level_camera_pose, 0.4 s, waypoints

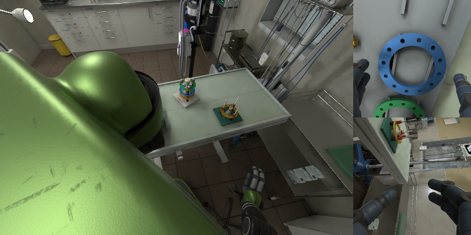R 341 615 104, 46 17 87, 8 -99 15, 49, tips 0 -34 145, 12 33 146, -12 33 146. L -196 758 608, 0 100 0, 92 0 39, 126, tips 0 75 145, 12 -74 146, -12 -74 146. Base. Head 52 57. Camera 812, 0 84 55, 100 0 0
R585654276546517587508401515049t500500500i500500500m500500500 L451689402500600500592500539126t500500500i500500500m500500500 B500500500 E500500

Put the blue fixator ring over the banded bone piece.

L451696402500600500592500539126m500499500
